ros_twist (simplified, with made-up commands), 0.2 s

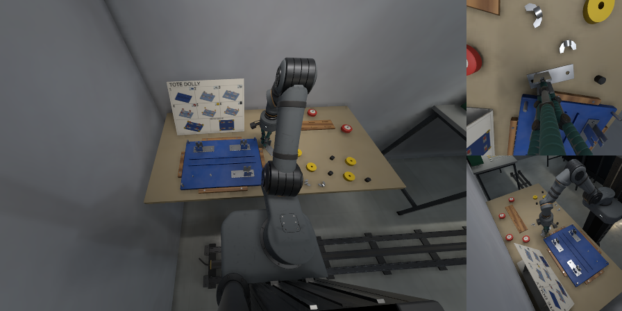R 564 -52 37, -1 -1 -100, -57 -82 1, 10. Base. Camera 11 164 734, 56 -4 -83, -6 -100 0

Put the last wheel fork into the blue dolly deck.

twist: {linear: {x: -0.004, y: 0.005, z: 0.155}, angular: {x: 0.00, y: 0.00, z: 0.00}}
gripper: {position: 0.000}
cmd_vel: {linear: {x: 0.000, y: 0.000}, angular: {z: 0.00}}
